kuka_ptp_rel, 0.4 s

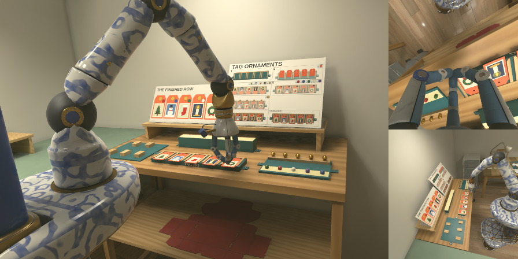R joints 40 37 11 107 -11 38 -53, 443 -236 907, -1 -1 -100, 86 52 -1, 0, tips 0 -9 142, 6 4 140, -6 3 140. Torso joints 585. Base. Camera -402 -580 1248, 85 46 -24, 46 -89 -9

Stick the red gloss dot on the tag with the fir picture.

PTP_REL {A1 0.81, A2 -0.25, A3 -0.22, A4 1.61, A5 0.31, A6 -1.79, A7 0.10}
GRIP(20.2)
SET_thumb({thumb_x 0.0, thumb_y -23.9, thumb_z 14.0})
SET_index({index_x 28.9, index_y 17.2, index_z 21.4})
SET_middle({middle_x -28.7, middle_y 16.9, middle_z 21.4})
